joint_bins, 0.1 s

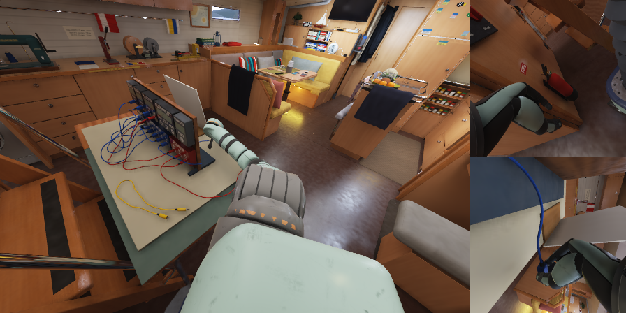R joints 4 50 28 75 27 -69 10, 344 -774 897, -29 -60 -75, 90 -44 0, 4, tips 13 28 104, 13 52 106, 6 38 53. L joints -27 31 -23 75 5 3 16, 130 338 538, 0 0 -100, -99 17 0, 13, tips 13 -21 105, 13 -57 105, 5 -37 62. Torso joints 280. Base. Head -72 40. Camera 62 -82 1415, 17 -73 -66, -95 -30 8

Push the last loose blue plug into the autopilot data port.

117 124 135 147 133 117 131 0 128 129 128 128 127 127 128 128 128 128 128 128 128 128 128 128 40 128 128 128 128 128 128 128 128 128 128 128 128 128 128 128
